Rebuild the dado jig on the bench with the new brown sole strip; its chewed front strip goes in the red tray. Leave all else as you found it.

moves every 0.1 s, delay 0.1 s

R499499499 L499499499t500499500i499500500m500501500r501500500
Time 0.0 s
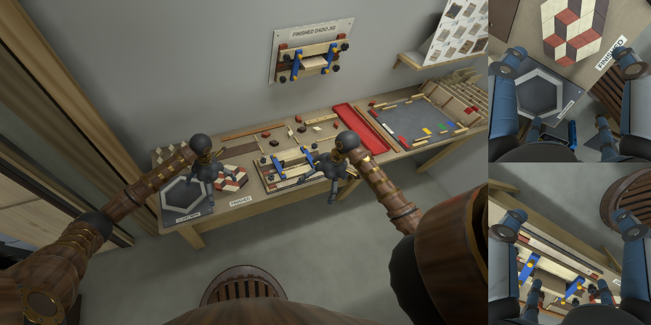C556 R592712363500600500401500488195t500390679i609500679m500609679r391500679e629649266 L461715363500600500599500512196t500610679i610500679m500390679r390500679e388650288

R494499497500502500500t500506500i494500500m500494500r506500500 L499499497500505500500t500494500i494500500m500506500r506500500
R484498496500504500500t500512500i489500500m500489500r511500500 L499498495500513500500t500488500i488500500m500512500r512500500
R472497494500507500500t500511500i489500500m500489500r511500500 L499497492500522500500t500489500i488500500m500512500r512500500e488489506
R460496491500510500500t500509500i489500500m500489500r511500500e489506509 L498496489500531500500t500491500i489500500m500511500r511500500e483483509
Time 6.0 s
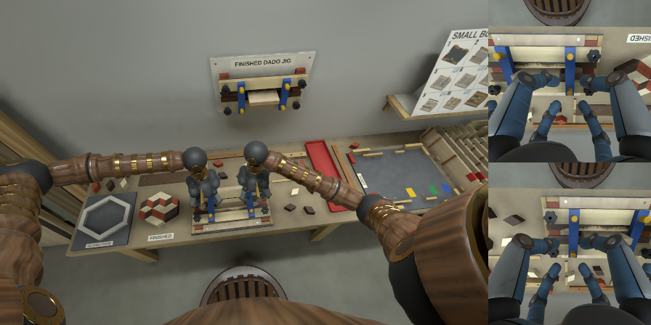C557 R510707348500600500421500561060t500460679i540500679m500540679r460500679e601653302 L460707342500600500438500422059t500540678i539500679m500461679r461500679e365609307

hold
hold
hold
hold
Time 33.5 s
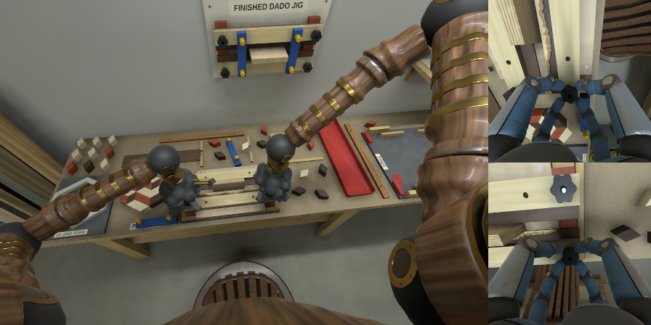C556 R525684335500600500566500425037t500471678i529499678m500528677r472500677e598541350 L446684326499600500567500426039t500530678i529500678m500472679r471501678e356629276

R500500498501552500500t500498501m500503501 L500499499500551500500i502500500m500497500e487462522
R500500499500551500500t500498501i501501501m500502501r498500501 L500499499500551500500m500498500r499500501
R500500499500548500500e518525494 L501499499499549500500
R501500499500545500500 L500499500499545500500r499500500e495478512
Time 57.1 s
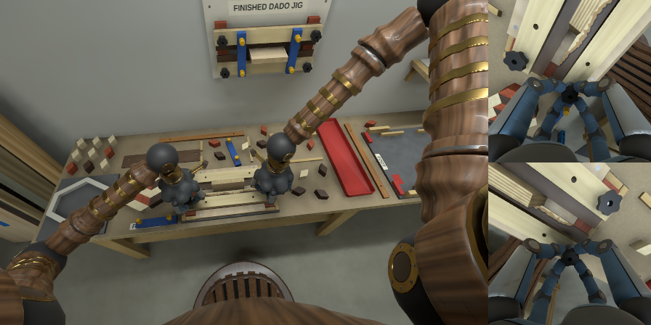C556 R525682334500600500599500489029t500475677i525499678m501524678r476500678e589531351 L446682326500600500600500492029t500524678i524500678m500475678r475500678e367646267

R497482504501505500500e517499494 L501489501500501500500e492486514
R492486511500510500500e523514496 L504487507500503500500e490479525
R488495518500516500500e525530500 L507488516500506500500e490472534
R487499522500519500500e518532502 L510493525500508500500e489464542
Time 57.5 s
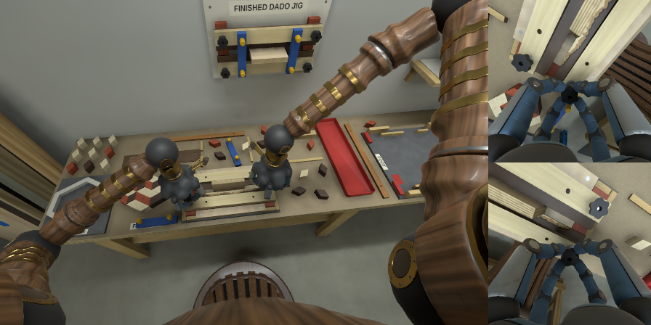C556 R523677339500600500598500478029t500475677i525499678m501524678r476500678e596532350 L447678329500600500599500488030t500524678i524500678m500475678r475500678e364640273

R487500523500519500500 L511498530500509500500e490457545
R486500522500518500500 L511499531500510499500t500494497i492500496m499511494r511499494e493455544
R485499521500518500500 L511498531500511499500t500493497i491500496m499513494r513499494e501465537
R485499520501519500500 L511499530501511499500t500492496i490500495r513499493e509480529
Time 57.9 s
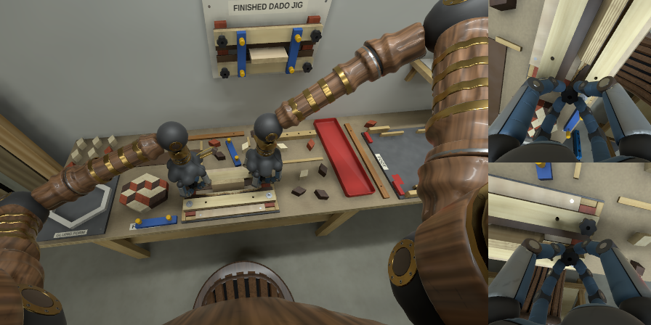C557 R517677348500600499587499451029t500475677i525499678m501524678r476500678e599542350 L451677342499600499597501474029t500524678i524500678m500475678r475500678e361623291

R486499521501518501500 L512500529501510499500e512489524
R487499521501518501500 L510501526501509499500
R488500520501517500500 L509503522501507499500
R490506514501512500500 L505507512501504500500t500493497i492500496m498511495r511500495
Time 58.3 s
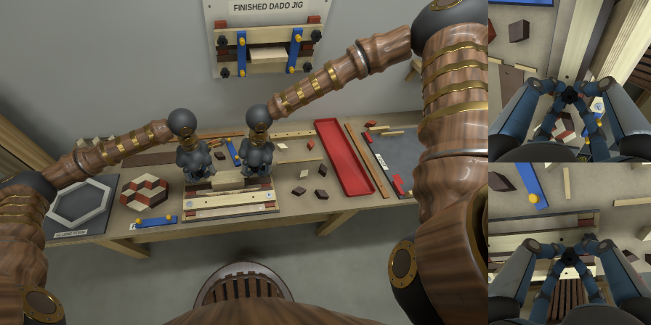C557 R510677358500600500570500428029t500475677i525499678m501524678r476500678e595545352 L456677354500600500592500460029t500524678i524500678m501475678r476500678e365616303

R494510507500507500500 L501508503t500494497i493500496m498510495r509500495
R498507502 L500504499t500495498i495499497m498509496r508500496
hold
R501499498501500501500
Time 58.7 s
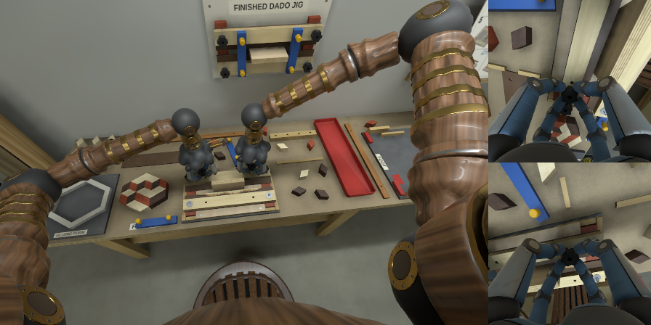C557 R508680362500600500563500422029t500475677i525499678m501524678r476500678e593549353 L457680356500600500591500458029t500524678i524500677m500475678r475500678e367616304

R501499499
L500500499
hold
hold
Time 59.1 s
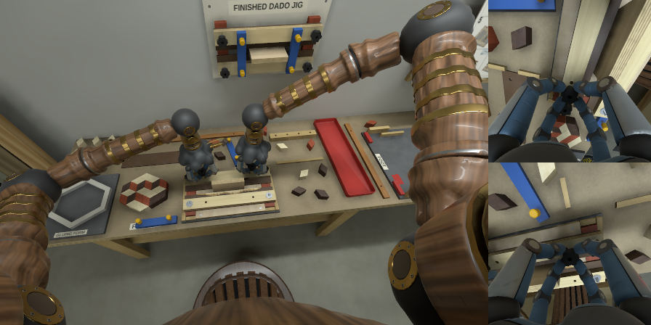C557 R508680362499600500563501422029t500475677i525499678m501524678r476500678e593549353 L457680356500600500591500458029t500524678i524500677m500475678r475500678e367617304

R500503499 L500503499
R500509498 L501508499
R500513498 L501512499
R501513499e494509503 L500512499e501502499
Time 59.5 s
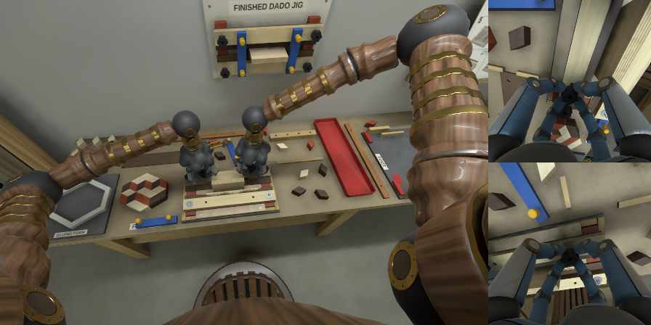C557 R508683362499600500563500422029t500475677i525499678m501524678r476500678e593551354 L457683356500600500591500458029t500524678i524500677m500475678r475500678e367618304

R501509500 L500509499
R500503499 L500503499
R500500498
Lt500494497i493500498m499510495r510500496
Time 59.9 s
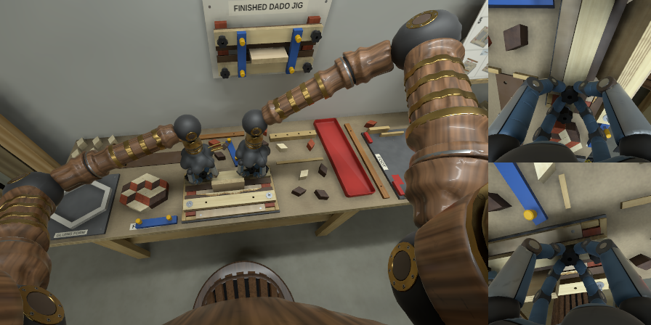C557 R508686362499600500563501422029t500475677i525499678m501524678r477500678e592553354 L457686356500600500591500458029t500524678i524500677m500475678r475500678e368619303

Rr509499496 Li494500498m499509496r509500496
Rt500503498i494499497m501495498r505500498 Lt500497499i497500499m499504498r504500498
R500500499500501500500t500499500i500500501m500501500r500501500 Lt500501500i500500499m499500500r500500499
Ri501500500r499500500 Li501500500m500499500r499500500
R500500499500500500500t500499500i502500500m500502500r498500500 Lt500502500i502500500m500499500r498500500
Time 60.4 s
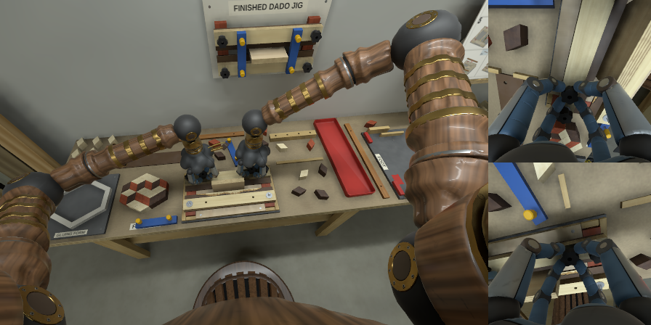C557 R508686362500600500562500422032t500474678i526499679m501525678r476500678e592553355 L457686357500600500591500458031t500525678i525500677m500474678r474500678e367619303

R500497499t500498500m500502500r498500500 L500493499t500502500i503500500m500498500r498500500
R500492499t500497500i503500500m500503500r497500500 L500482499t500504500i504500500m500497500r497500500
R501485499t500490500i509500500m500510500r489500500 L500473496500510500500t500510500i510500500m500490500r491500500
R501479498t500485501i515501501m500516501r484500501 L499471491500525500500t500515501i515500501m500485501r485500501e492475509
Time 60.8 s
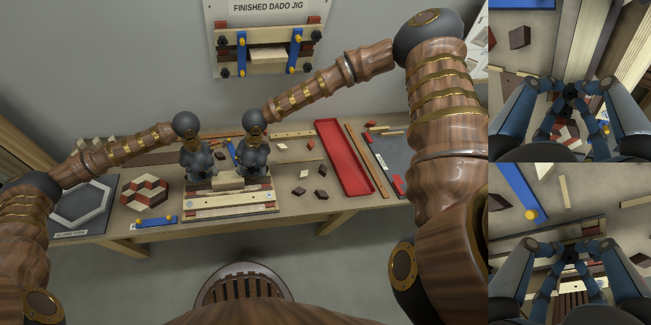C557 R508684362500600500562500422037t500471678i529499678m501528678r473500678e592552354 L457681356500600500590500456037t500528678i528500677m500472678r471500678e367618303

R502477495500505500500t500481501i519501501m500520501r480500501 L498478486500538500500t500518501i519500501m500481501r481500501e489471508
R505478489500513500500r485500501 L497490484499547500500t500514500i515500501m500485500r485500500e489474505
R508484484500521500500i509500500 L497498484499551500500t500508500m500491500r491500500e490477503
R509493479499527500500r496500500 L497500483500552500500e491477502
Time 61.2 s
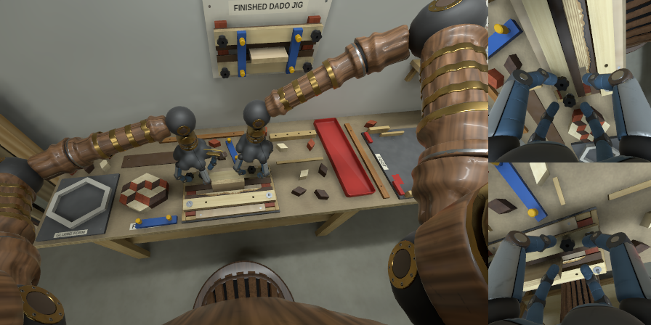C557 R510674359499600501551501414076t500452679i547500679m501547679r453500679e595545352 L456674351500600500548500412075t500548679i547500679m500453679r453500678e362606306

R510499478499530500500 L496500483500552500500m500498500e491477501
R511501478500530500500 L496500483499551500500e492478501
R511501477500530499500m499501500 L497500483499551500500e493477502
R510501477500531500500 L497500483500551500500e494477502
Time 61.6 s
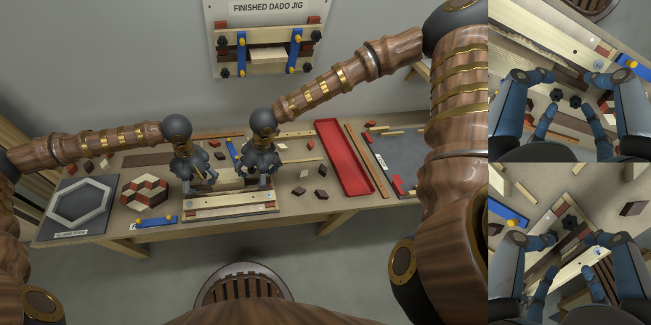C557 R514674350500600501508501400079t500451679i550500679m501549679r451500679e600545350 L454674343500600500472500404080t500549679i549500679m500450679r451500678e358596306

R510501477500531500500 L497500483500552500500e495478502
R511501477499530500500 L497500483500552500500e497477503
R510503477499530500500 L496500484499551500500e497476503
R510507478500530500500 L496500483499551500500e498476503
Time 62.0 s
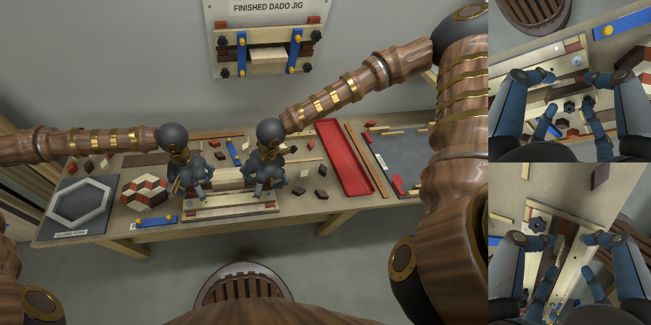C557 R518675340499600500462500407079t500451679i550500679m500550679r451500679e606548348 L452675337500600501412500453080t500549679i549500679m500450679r451500678e355586307

R508514483500523500500 L497500483500551500500
R505521490500512500500 L497501483500552500500
R502522495500505499500 L497507484500549500500
R500519498 L497516485500545500500e505488506
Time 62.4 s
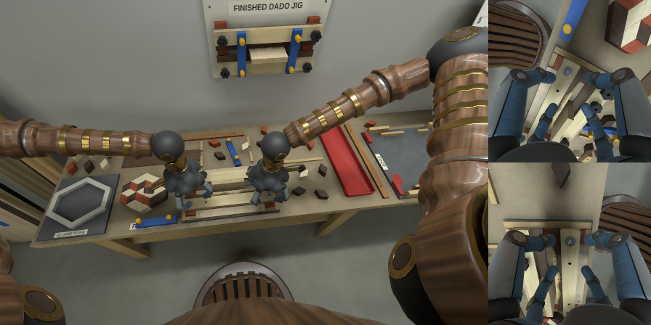C556 R521682334500600500438500422079t500451679i550500679m500550679r451500679e610557348 L451675330500600500404500529080t500549679i549500679m500450679r451500678e353576308

R500516499500500500500 L497524490500532500500
R500514499 L499528495500514500500
R500511499 L500526498
R500509499 L500521499
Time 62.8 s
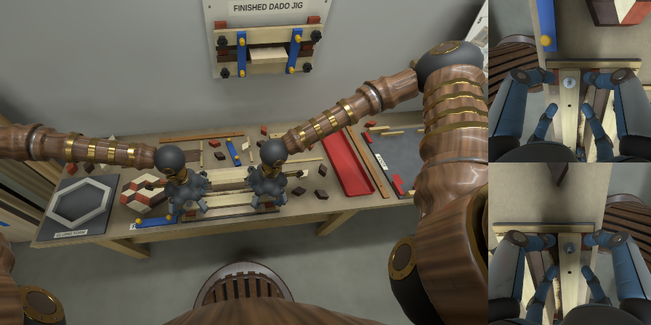C557 R521689334500600500437500422080t500451679i550500679m500550679r451500679e609564348 L450686326500600500422500563080t500549679i549500679m500450679r451500678e355575309

R500506499 L500513499
L500505498
hold
L501499499
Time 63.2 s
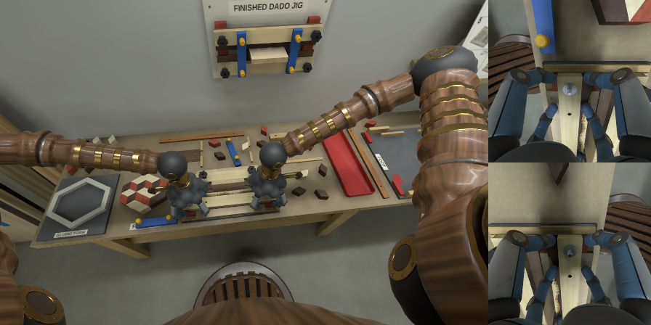C557 R521691334500600500437500422080t500451679i550500679m500550679r451500679e609567348 L450691326500600500422500563080t500549679i549500679m500450679r451500678e356580309

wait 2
Rt500503500i496500500m500496500r504500500 Lt500497500i497500500m500503500r503500500
Rt500509500i491500500m500491500r509500500 Lt500491500i491500500m500509500r508500500
Rt500512500i488500500m500488500r512500500 Lt500488500i488500500m500512500r511500500
Rt500512500i488500500m500488500r513500500 Lt500488500i488500500m500512500r511500500
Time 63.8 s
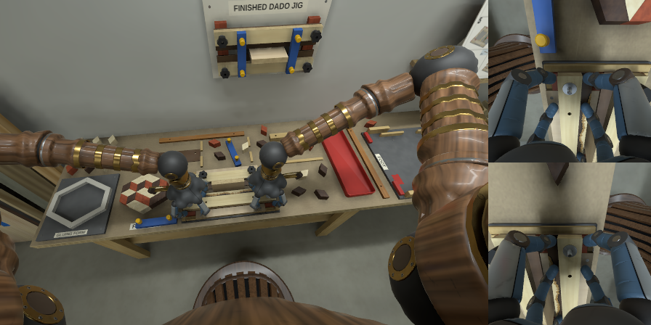C557 R521691334500600500437500422073t500454679i547500679m500547679r454500679e608566348 L450691326500600500422500563074t500546679i547500679m500453679r453500679e356580309

Rt500500499i498500499m500498499r502500499 Lt500499500i499500500m500501500r501500500
Rt500503497i493499496m499493496r506501496 Lt500496497i494501497m499506497r504499498
Rt500507496i487498494m498487494r511502494 Lt500492495i488502494m498511494r510499495
Rt500510496i485498494m498485494r514502494 Lt500489495i485502494m498515494r513498495
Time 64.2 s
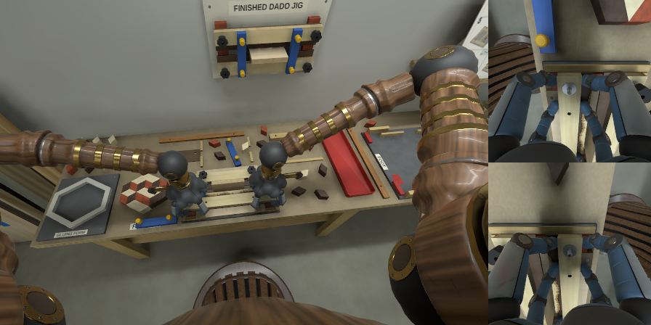C557 R521691334500600500437500422065t500458679i542501679m501542679r459499679e609566348 L450691326500600500422500563065t500542680i542499679m501458679r458501679e356580309

R501497499i487497495m498487495r513503495e498495501 L500497499i486503495m498513495
R501489499 L500489499m497512496
R500480498i488496496m496488496 L500479499i487504495
R500473498i488495496 L500472499i487505495
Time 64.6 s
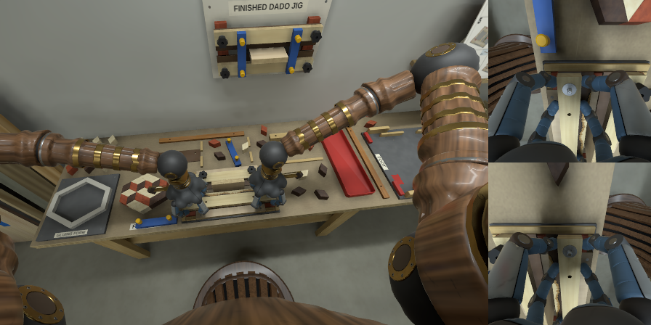C557 R521690334500600500437500422061t500459678i540502678m502540678r461498678e608564348 L450690326500600500422500563061t500540678i540498678m502460678r460501678e356579309

R500468500 L501468500
R500464503 L500464503
R499464510i488494496m494489496r510506497e502468495 L499465510i488507496m494511496r509495497
R498476524i489492496m492490496e498476497 L497477524e503479504
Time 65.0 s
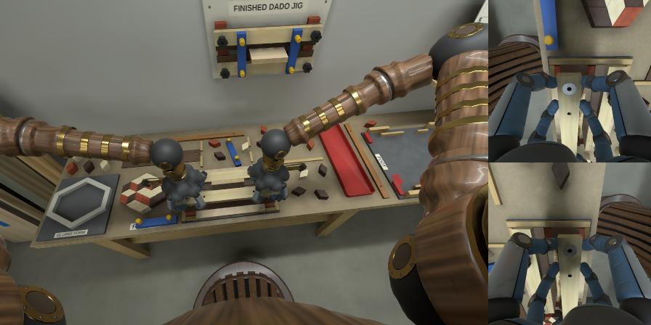C557 R521676335500600501437500422059t500460678i539503678m503539678r463497677e610554347 L450676327500600501422500563059t500540678i539497678m504461678r463503677e354570309

R496490536 L496490537i489510496m492510496r507493497
R495498542i490498496m498491496r510503496 L495497542i490502496m498509496r509497496
R495500543 L495500542
R496502540e493504504 L496502540
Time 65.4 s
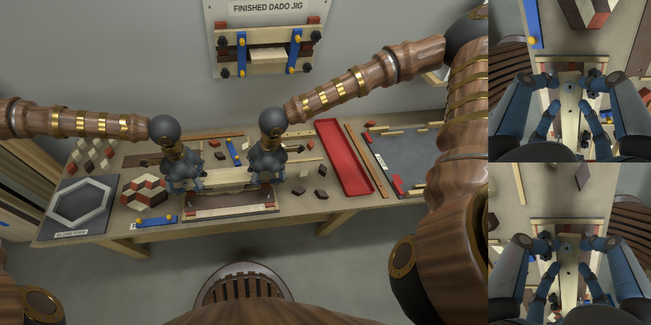C556 R519670349500600500437500422055t500463677i537502677m502537677r463497678e610547346 L448670341500600500422500563054t500537677i537498677m502463677r463503677e355564311

R496505534e492506505 L496505534m497508497e509504511
R498512520e491512506 L497511520e507507509
R499516507 L499515507
R500510500 L500511500
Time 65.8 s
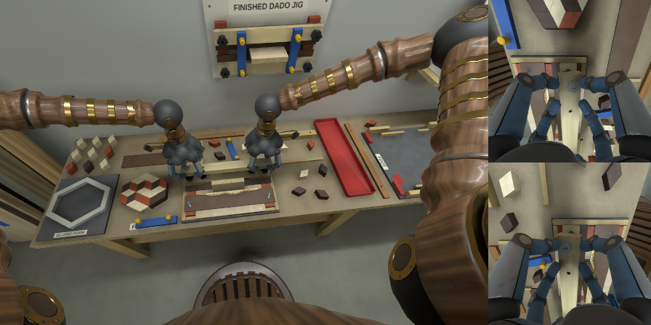C557 R518673363500600499437500422054t500463677i536502677m502536676r463496677e607550348 L447673356500600499422500563053t500537677i537497677m503464676r463503677e359565314

hold
R501499498
hold
hold
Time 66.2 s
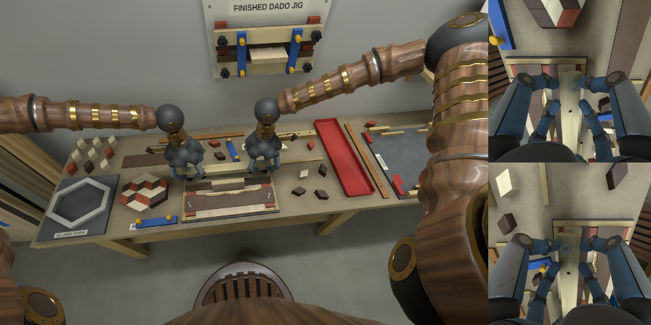C557 R518676364500600500437500422054t500463677i536502677m502536676r463496677e606552348 L447676356500600500422500563053t500537677i537497677m503464676r463503677e359567314

R500500499 L500500499
R500505499 L500504499
R500509499 L500507499
R500506499 L500505499
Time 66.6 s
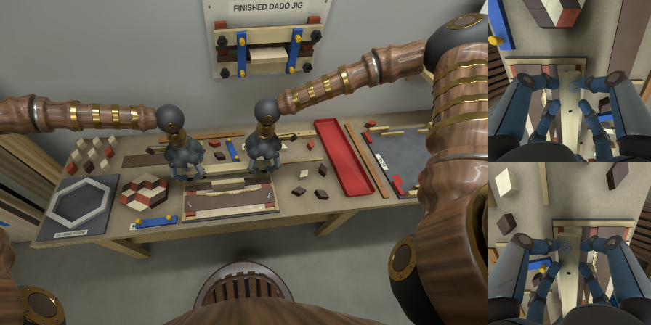C557 R518677364500600500437500422054t500463677i536502677m502536676r463496677e606553349 L447677356500600500422500563053t500537677i537497677m503464676r463503677e359568314

R501502499
hold
hold
R501502498505500501500 L500501498505500501500
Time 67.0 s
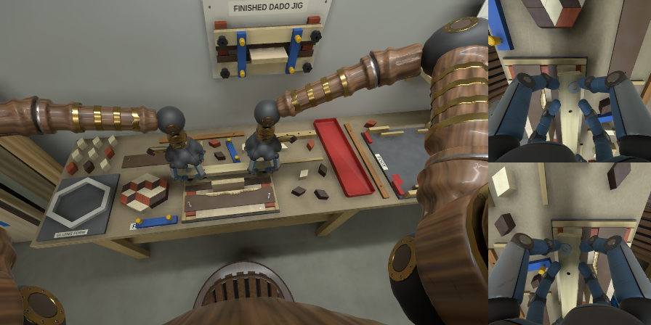C556 R518678364500600501437500422053t500463677i536503677m503536676r464496677e606554349 L447678357500600501422500563053t500536677i536497677m503464676r464504677e359569315

R501502496511500501500 L500501496511500502500
R501502495514500501500 L500502494514499502500
R501502495513501502500e499502500 L501502495513499501500
R501502497508501501500e501503500 L501501497508500501500
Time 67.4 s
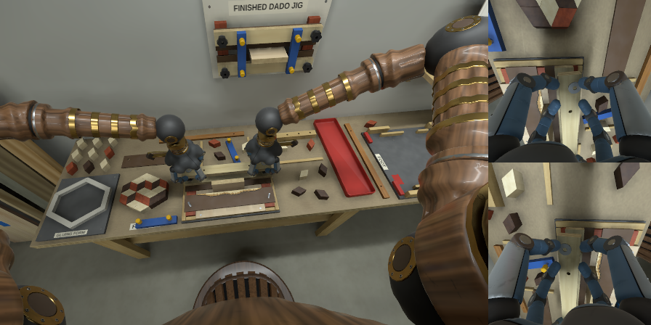C557 R518678363499599514438510423053t500463677i536503677m503536676r464496677e607553348 L447678356498599514422490562053t500536677i536497677m503464676r464503677e357569313

hold
R501501500500500500500
L500500500
R500499499
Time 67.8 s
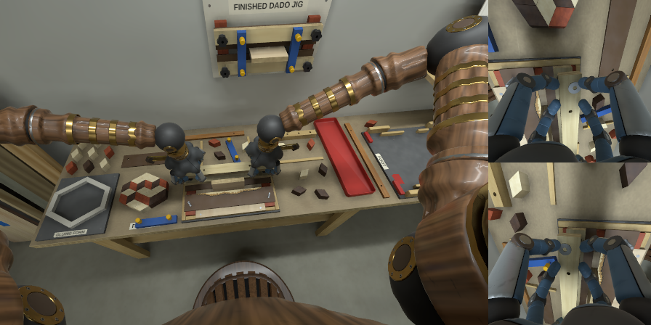C556 R518678363498598521437515424053t500463677i536503677m503536676r464496677e607553348 L447678356497598521422485561053t500536677i536497677m503464676r464504677e357569312

hold
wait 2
R500500499i492497497 Lt500495498
R500501499t500502499i495497498m497495498r506504497 Lt500497499i494503498m497505498r505496498
Rt500497501i502497500m497502501r499504500 L500501499t500503501i502503501m497498501r498496501
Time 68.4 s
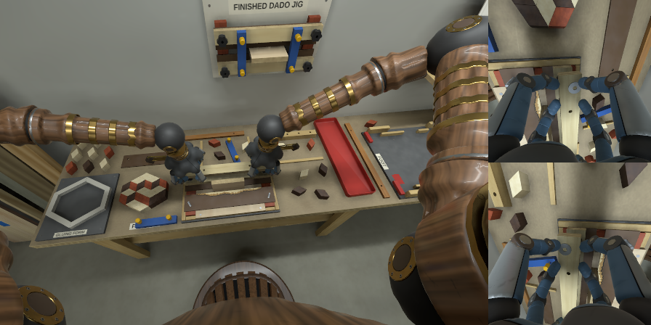C557 R518678363498598521437515424053t500463677i536503677m503536676r464496677e607553348 L447678356497598521422485561053t500537677i536497677m503464676r464504677e357569312

R500500499t500493502i508497502m497508503r492504502 L500500499t500508502i508503502m497492502r492496502
R501495498t500492502i509497502m497510503r491504502 L500494498t500509502i509503502m497490503r491496502
R501489497t500492502i509498502m498510502r491504501 L500488497t500508501i509502502m497491502r492497501
R503485499497500500500t500497501i504500501m500504501r496502501 L498485499497500499500t500503500i504501501m499496501r496499500
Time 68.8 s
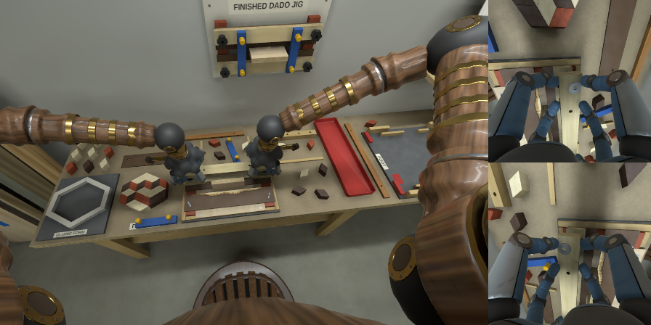C557 R518677363498598521437515424065t500457678i542500678m500542678r458499678e608553348 L447677356497598521422485561065t500543679i542500678m501458678r458500678e357569312

R505485502493500499500m500501500r499501500 L496486501493500499500r499500500
R506487506489500499500t500501500r501500500 L494487505489500499500t500499500
R506489509488500499500 L493489508488500499500i499500500
R506491508490500499500 L494491508490500499500
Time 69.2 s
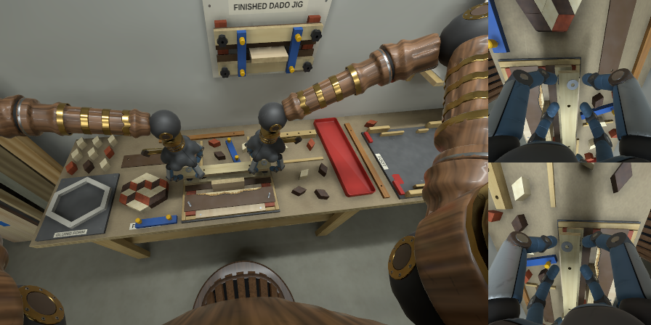C556 R520671364499599511437508423072t500454679i546500679m500546679r454501679e609547347 L445671356499599511422492562072t500546679i546500679m500454679r454500679e356564311

R505494505493500499500e499496500 L496494504493500499500m500501500
R502496501
R500498499499500500500 L499498499499500500500
hold
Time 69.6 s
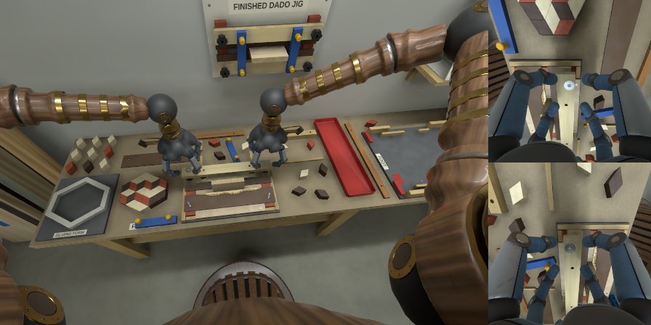C557 R521668366500600500437500422071t500455679i546500679m500546679r455500679e609544345 L443668358500600500422500563071t500545679i545500679m500455679r454500679e357562311

hold
L501500499
hold
L501500499
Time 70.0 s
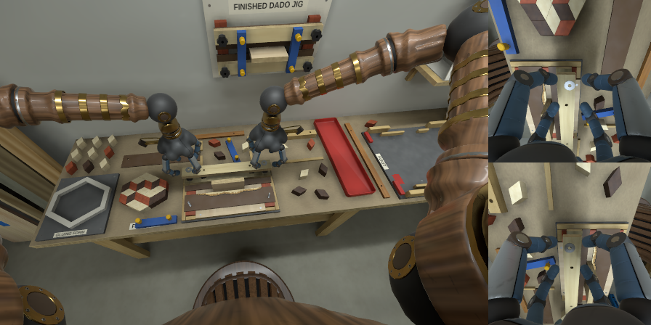C557 R521668366500600500437500422071t500455679i546500679m500546679r455500679e609545346 L443668358500600500422500563071t500545679i545500679m500455679r454500679e357562312

R501500499 L501500499
hold
hold
hold
Rt500506500i494500500m500495500r506500500 Lt500495500i494500500m500505500r505500500
